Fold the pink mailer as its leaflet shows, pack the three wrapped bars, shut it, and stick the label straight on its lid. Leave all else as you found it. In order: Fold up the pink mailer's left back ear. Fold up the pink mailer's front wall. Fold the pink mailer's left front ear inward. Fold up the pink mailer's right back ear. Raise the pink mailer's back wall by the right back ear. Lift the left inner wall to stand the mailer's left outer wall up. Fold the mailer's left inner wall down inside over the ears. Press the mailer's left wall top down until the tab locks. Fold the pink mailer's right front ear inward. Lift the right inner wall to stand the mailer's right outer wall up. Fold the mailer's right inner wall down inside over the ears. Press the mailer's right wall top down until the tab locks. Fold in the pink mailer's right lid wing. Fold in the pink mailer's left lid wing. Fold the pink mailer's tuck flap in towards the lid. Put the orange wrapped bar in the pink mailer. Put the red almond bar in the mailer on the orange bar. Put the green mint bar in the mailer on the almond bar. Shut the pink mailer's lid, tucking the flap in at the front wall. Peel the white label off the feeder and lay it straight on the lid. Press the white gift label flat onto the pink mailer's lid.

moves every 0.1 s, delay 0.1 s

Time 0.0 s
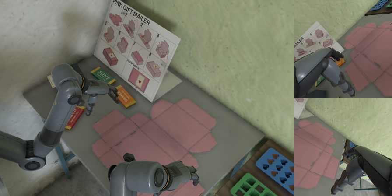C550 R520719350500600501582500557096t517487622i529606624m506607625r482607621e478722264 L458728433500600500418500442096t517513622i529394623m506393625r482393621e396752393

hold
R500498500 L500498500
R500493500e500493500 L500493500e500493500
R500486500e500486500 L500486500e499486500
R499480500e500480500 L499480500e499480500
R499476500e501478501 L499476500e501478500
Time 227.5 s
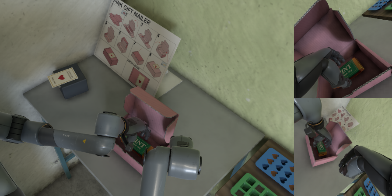C550 R520710369500600505519495598010t516534623i525560626m506562625r486560622e491708271 L490740403502600502432502427059t517491624i527416625m506416625r484416621e387719399

R475457530497528501500t500483500i501514499m500514500r499512499 L468467502502501498500
R477459533498528501500t501492500i501509499r499509499 L462474511498503503500
R482468541497524501500 L462481521497510503500e468497516
R488479549497519501500 L465484529498518501500
R495492556497512502500 L467486534500522500500
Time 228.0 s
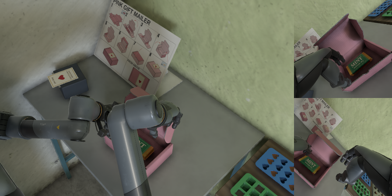C550 R510691389499600499560501580041t517518623i526575625m506575625r485575621e500700300 L472727410503600501422502438058t517491624i527416625m506416625r484416621e371719405

R500502558497507502500 L467486536501523499500
R503507558498504502500 L468486535501524498500
R504510556499503502500 L468485534501524497500
R501517548499502502500 L468485535501524497500
R498523536499502502500 L470486533501522498500
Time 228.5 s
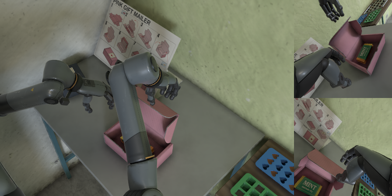C550 R510695419495600494567508574041t517518624i526576625m506575625r485576621e498689324 L454719429507600501403507477058t516491624i527416625m506416625r484416621e346710413

R498520519 L480491521500515498500
R499511505 L492495509500507499500
R501505498
R501502498 L500499499
hold
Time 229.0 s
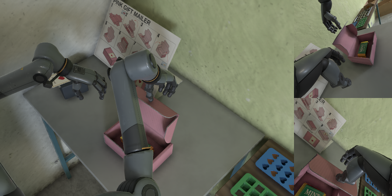C550 R509701423494600494568509573041t517518624i526576625m506575625r485576621e496690326 L449716434509600501401509491058t516491624i527416625m506416625r484416621e341706414

hold
R496504497
R493509492
R491511488 L501500499
R489510487
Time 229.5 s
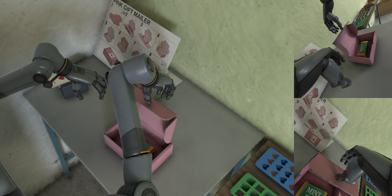C550 R506704421494600494568509573041t517518624i526576625m506575625r485576621e495693324 L449716435509600501401509491058t516491624i527416625m506416625r484416621e341706414

R487511486t499500500
R486512486
R486513486t499499500
R487513486
R488514487
